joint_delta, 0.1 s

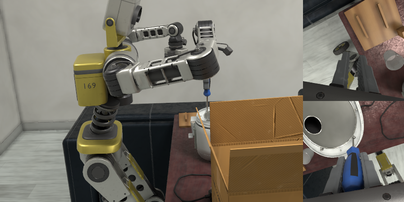R joints 105 29 -83 111 -73 97 -82, 362 -66 320, 1 2 -100, -26 -97 -2, 24. L joints 96 96 -87 127 96 -99 74, 290 391 243, -1 0 -100, 69 -73 0, 15. Torso joints 395. Base. Camera 128 -1618 817, 1 94 -33, 100 -4 -7

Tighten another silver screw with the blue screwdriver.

R520502471511504477782476 L500499500499500500500500 B500500500
